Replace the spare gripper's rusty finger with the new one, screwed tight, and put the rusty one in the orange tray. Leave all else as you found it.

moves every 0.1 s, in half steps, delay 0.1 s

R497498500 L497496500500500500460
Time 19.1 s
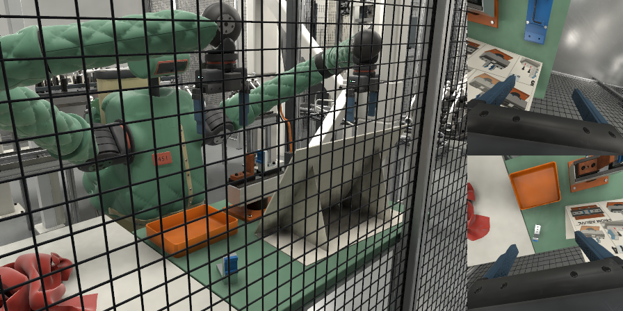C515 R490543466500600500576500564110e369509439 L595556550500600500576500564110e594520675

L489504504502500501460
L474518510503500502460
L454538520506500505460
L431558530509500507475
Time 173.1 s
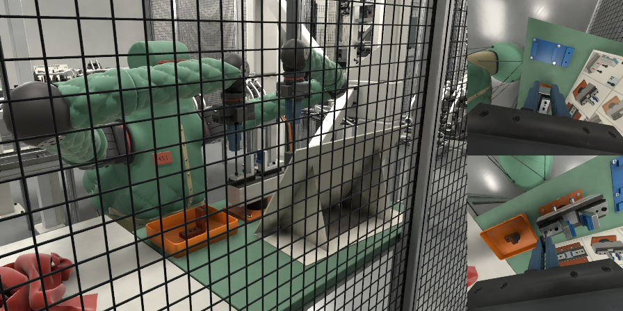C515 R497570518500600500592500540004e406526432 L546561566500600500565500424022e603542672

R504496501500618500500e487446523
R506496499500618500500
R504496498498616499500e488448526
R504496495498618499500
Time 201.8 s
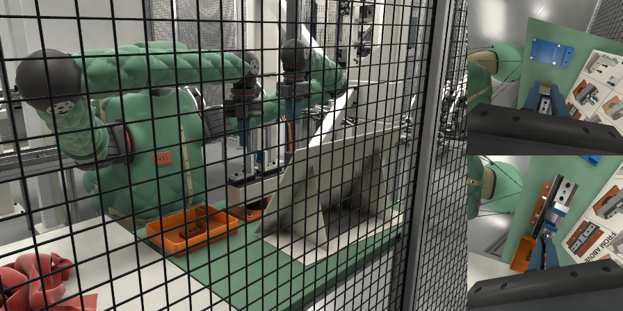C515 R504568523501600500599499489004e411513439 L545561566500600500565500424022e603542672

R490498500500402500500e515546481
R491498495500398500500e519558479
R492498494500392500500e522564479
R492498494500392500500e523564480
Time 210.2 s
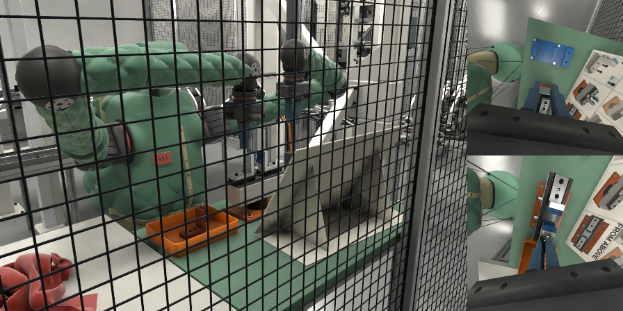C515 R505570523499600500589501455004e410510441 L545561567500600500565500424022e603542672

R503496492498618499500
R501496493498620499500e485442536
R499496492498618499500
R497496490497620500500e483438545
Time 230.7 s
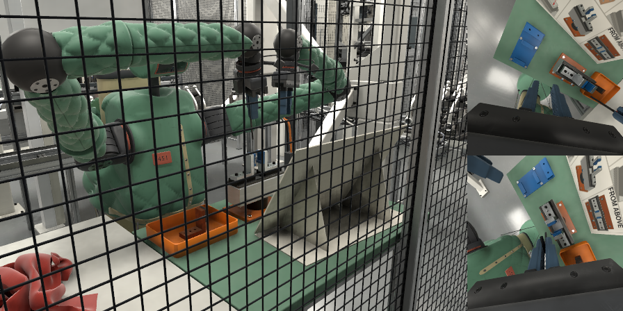C515 R513549531511595531535525410004e403503444 L538553562496599487440487421025e605543666

R543504549559548505500 L477474490484600488500e508516476
R542502550561548509500 L476474489484602485500e510518470
R543502549562544515500 L477474487485600483500e510514470
R540504543561538516500 L479476488485592483500e508514473
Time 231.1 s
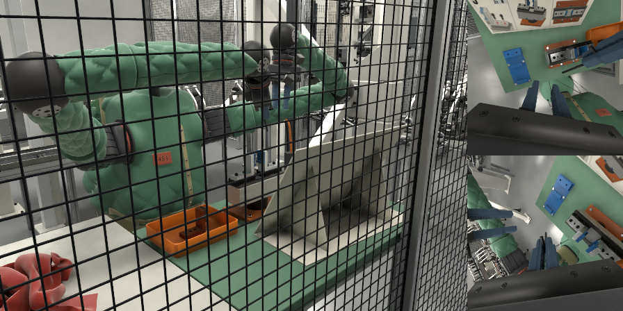C515 R523550541523575562501563423004e405513438 L534548559493598480402490486025e607546660

R532502534547528514500 L483482492487572487500e506514479
R520500523533516510500 L488488496492546491500
R508498516516508505500 L491490498495524496500
R499500507508504503500 L493494499497512498500
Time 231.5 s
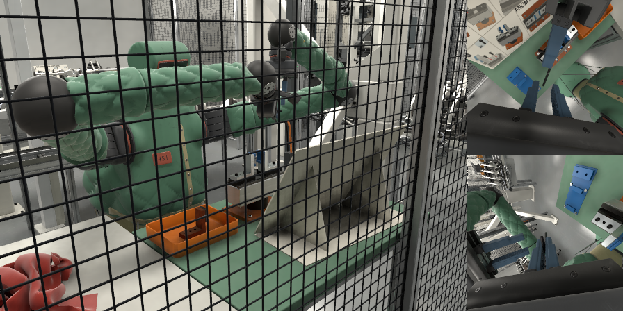C515 R529551547529556578481583447004e409523434 L531544558491597476405500533025e608547656

R498496503
hold
hold
hold
L495512496
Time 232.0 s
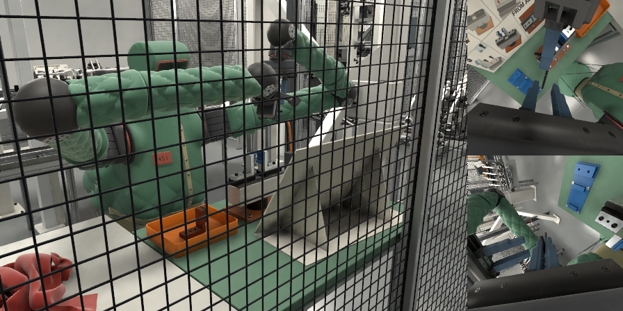C515 R530551548529555578480584449004e410524434 L531544557491596475407500535025e608547655

L493528492502500501500
L493542489
L493548487
L492536491e503518502
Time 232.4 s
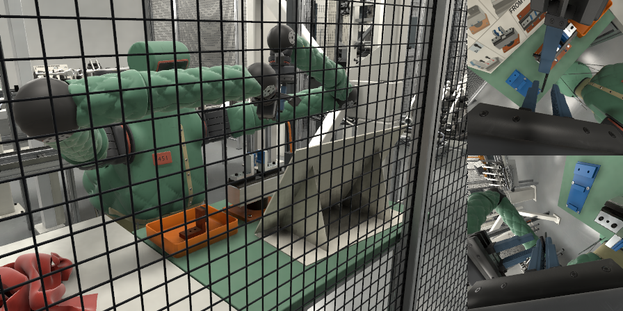C515 R530551548529555578480584449004e410524434 L530550556490597476407499536025e609550655

L494520495
L496506499
hold
hold
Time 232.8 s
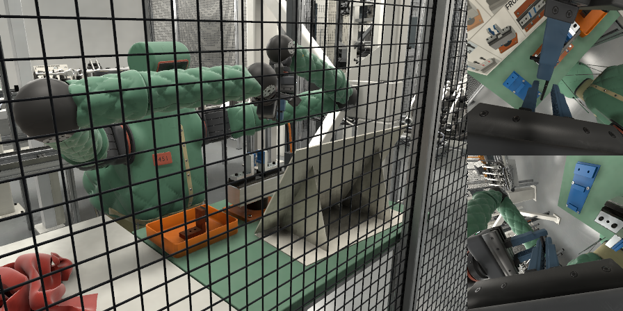C515 R530551548529555578480584449004e410524434 L530556554490597476406500535025e609552655

L497496500500500500475
hold
hold
hold
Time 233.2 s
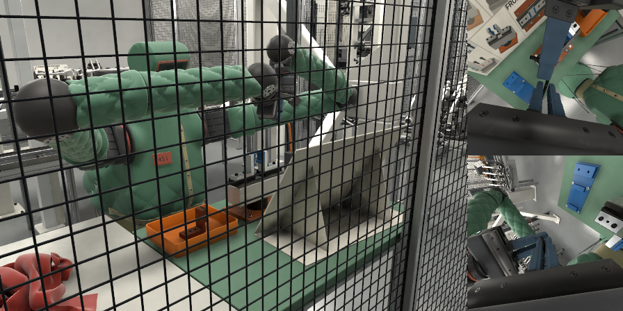C515 R530551548529555578480584449004e410524434 L530556554490597476406499535006e609552655

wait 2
R496498499501500498522
hold
R496498499500500500500
hold
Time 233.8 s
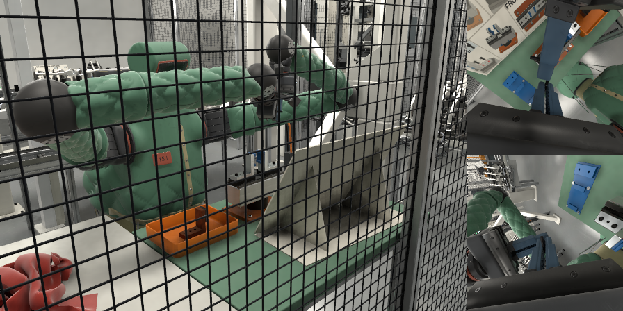C515 R530551548529554579481584449005e410525434 L530556554490597476407499535005e609552655

hold
hold
R495492494
R491486485 L496498499
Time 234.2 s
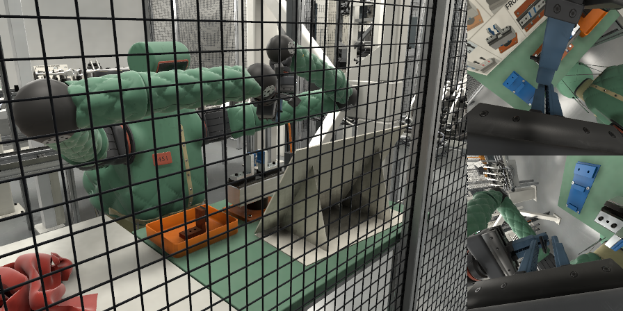C515 R529551548529555579480584449026e410525434 L530556554490597476406499535005e609552655

R483478469 L499506504503494502500
R472468451497500500500 L506522512509484505500
R456466433490500503500 L516548522518468509500
R436472423480500507500 L526578535530452513500
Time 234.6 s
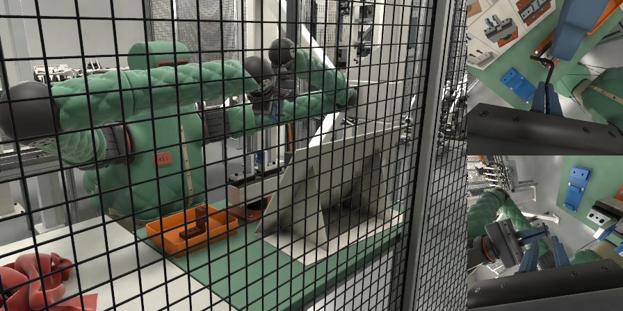C515 R525546539529556578480583448026e403525432 L531560556489597480404495527005e609553657

R419478415473500509500e412468506 L536596545537440514500e494540554
R408482409469500511500e406468511 L538600549540434511500e492536552
R402482407466500514500e407474512 L538602549542434505500e493538545
R402486404463500515500e413480514 L537602547544436501500e493538535
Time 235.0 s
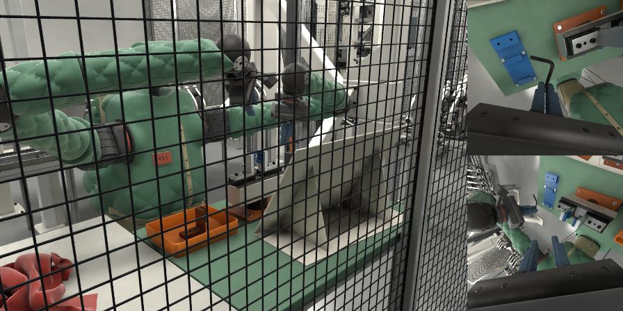C515 R508541520525572564474569432026e383519433 L539581566484599502404485478005e607561668

R403484403465498513500e417484516 L535598543541440499500
R403484403465498513500e421488517 L531592539536448495500
R414486418470500512500e438492515 L520574526525466494500
R437488441477500510500 L509552512511484496500
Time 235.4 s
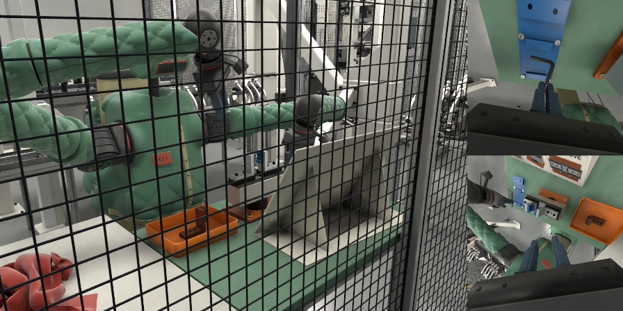C515 R488538500517588544469548418026e363515437 L547603575479595523421498438005e606568676

R463494466485500506500 L500528503
R484496485 L497510500500500500500
L498500499
hold
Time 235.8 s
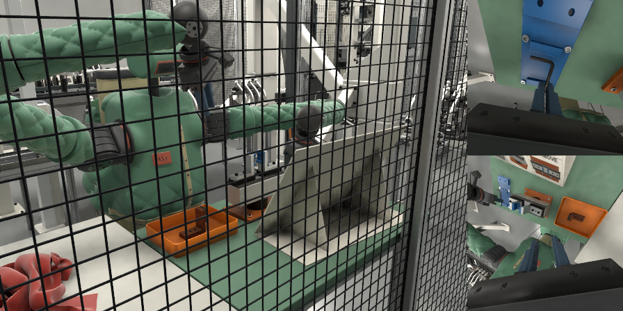C515 R481537493514592537467539414026e355515439 L547609575479595524424500435005e605571678

R497498500
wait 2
L496514499498500499500
L497532498497500498500
L498534499
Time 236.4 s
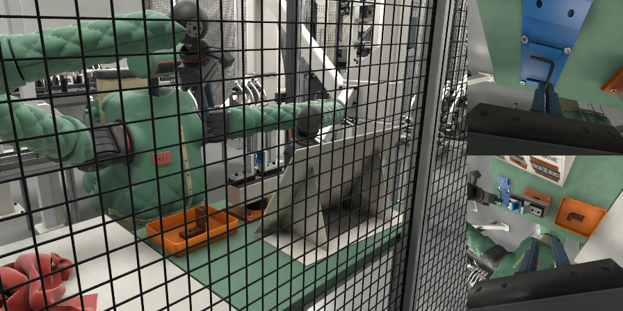C515 R481537493514592537467539414026e355515439 L547610575480595524424500435005e605571678

L497526500
L497518500
L497510500
hold
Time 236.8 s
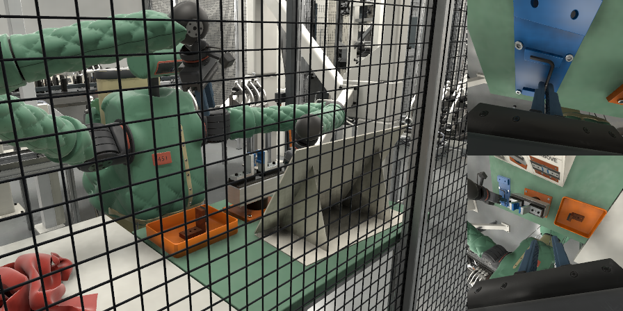C515 R481537493514592537467539414026e355515439 L547617575480595523424500435005e605574678

hold
L497500500498502499521
hold
hold
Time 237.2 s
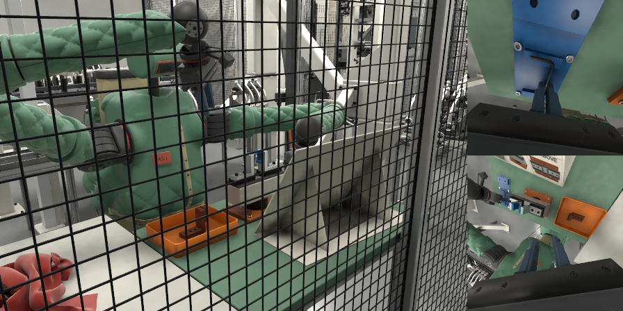C515 R481537493514592537467539414026e355515439 L547617575480595523424500436013e605574678

hold
L498492499
L501482496
L503468492
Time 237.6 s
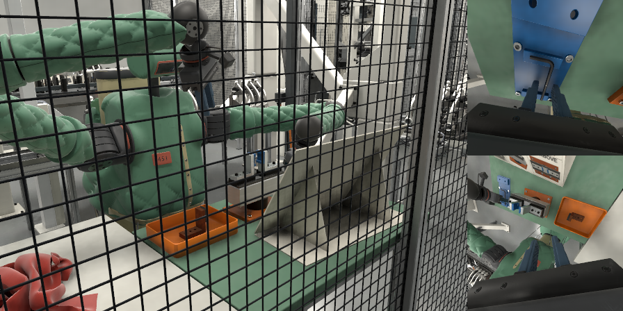C515 R481537493514592537467539414026e355515439 L547617575481595523423500436026e605574678

L510442487
L513418483e508474473
L516400477e510466465
L517396475e509462462
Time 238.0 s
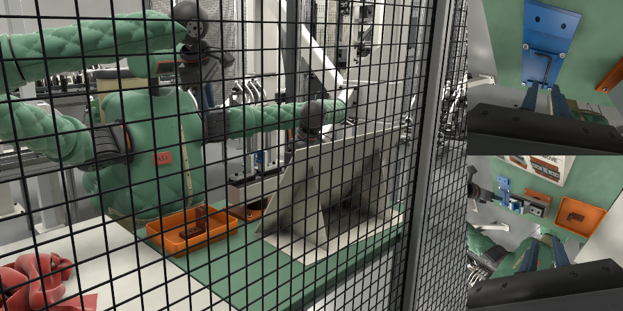C515 R481537493514592537467539414026e355515439 L550603572481595523423500436026e606570675

L518398476
L516408479
L509434485
L505456491
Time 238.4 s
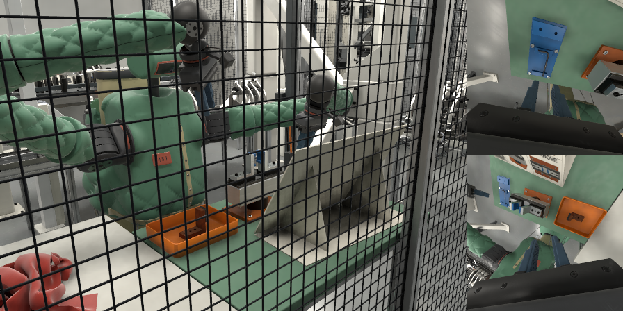C515 R481537493514592537467539414026e356515439 L554583567481595523423500436026e607563669

L501478498
L500492500
hold
hold
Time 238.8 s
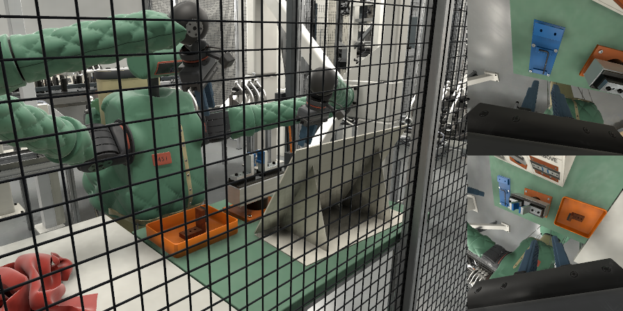C515 R481537493514592537467539414026e355515439 L555579566481595523423500436026e608561667

hold
hold
hold
hold
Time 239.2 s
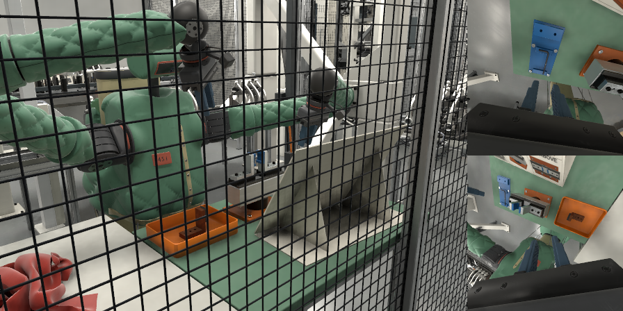C515 R481537493514592537467539414026e355515439 L555579566481595523423500436026e608561667

hold
hold
hold
hold
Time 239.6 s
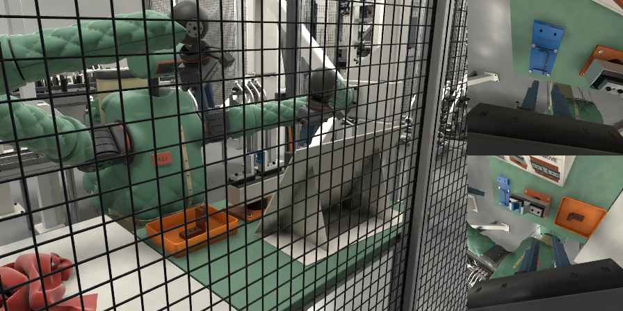C515 R481537493514592537467539414026e355515439 L555579566481595523423500436026e608561667

done
